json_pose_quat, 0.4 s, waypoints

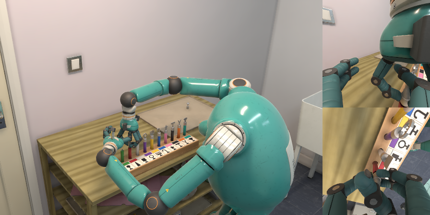R 491 76 115, -4 6 -100, -100 8 4, 6, tips 0 -13 129, 12 8 129, -12 11 130. L 549 59 171, 19 -98 -5, -98 -19 -7, 80, tips 0 49 145, 12 -48 147, -12 -48 147. Base. Camera -72 1271 977, 29 -85 -45, -94 -34 3
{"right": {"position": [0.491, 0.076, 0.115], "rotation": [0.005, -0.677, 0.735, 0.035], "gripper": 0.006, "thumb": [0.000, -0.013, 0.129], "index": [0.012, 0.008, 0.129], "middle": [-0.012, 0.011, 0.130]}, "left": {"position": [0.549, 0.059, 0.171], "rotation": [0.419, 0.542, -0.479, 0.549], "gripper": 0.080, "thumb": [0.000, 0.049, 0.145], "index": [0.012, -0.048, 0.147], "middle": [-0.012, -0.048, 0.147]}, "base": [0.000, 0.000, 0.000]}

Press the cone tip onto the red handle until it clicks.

{"right": {"position": [0.492, 0.075, 0.108], "rotation": [0.004, -0.677, 0.735, 0.034], "gripper": 0.000, "thumb": [0.000, -0.010, 0.127], "index": [0.012, 0.006, 0.128], "middle": [-0.012, 0.005, 0.127]}, "left": {"position": [0.550, 0.061, 0.148], "rotation": [0.418, 0.543, -0.479, 0.549]}}
